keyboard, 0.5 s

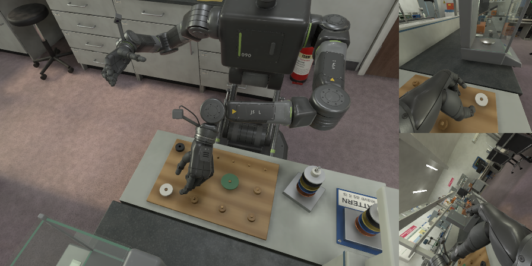R -253 470 643, 64 -15 -75, -76 -2 -65, 96, tips 15 -12 123, 21 106 124, 4 106 125, -13 107 122, -28 104 102. L -88 647 335, -57 81 -14, -23 1 97, 31, tips 15 -14 124, 15 -78 125, 7 -43 74, -10 -40 66, -22 -39 59. Base. Camera 1513, -4 78 62, 100 5 0

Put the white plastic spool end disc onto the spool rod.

L> a17 f6 w1 e1
